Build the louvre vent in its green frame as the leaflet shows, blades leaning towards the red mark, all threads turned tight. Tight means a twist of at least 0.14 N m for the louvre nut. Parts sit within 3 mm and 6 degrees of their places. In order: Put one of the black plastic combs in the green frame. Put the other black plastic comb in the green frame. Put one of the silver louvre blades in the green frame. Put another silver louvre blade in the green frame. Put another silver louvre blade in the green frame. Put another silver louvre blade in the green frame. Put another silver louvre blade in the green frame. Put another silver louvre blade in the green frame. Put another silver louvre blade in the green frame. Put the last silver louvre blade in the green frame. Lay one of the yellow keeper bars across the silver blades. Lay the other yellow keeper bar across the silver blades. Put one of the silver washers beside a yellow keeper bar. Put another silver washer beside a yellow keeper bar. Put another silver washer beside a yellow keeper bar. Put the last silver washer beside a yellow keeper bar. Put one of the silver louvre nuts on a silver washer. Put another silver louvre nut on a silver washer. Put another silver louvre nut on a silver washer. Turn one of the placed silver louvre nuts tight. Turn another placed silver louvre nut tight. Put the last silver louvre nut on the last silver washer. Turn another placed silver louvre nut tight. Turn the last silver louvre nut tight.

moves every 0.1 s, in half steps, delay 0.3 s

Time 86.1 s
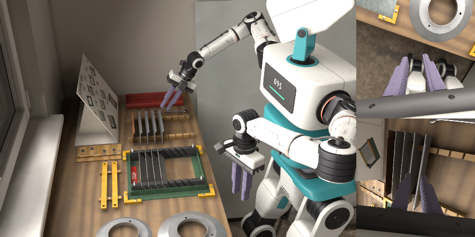C531 R484751698446584494584554510020e584657715 L547725515500600501444500583031e588647453

hold
hold
R497508486
R493516470501500503500
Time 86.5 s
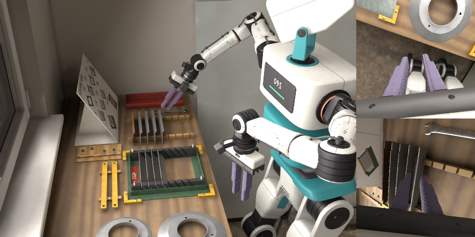C531 R484755703443582493581557510020e584658715 L547725515500600501444500583031e588647453

R491524456500500504500
R488528449500500504500
R485526457500500504500
R486522470
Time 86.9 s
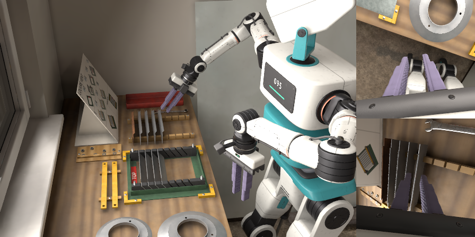C531 R483758699442581494581558510020e582660715 L547725515500600501444500583031e588647453

R489520481
R489518488
R493510493
hold
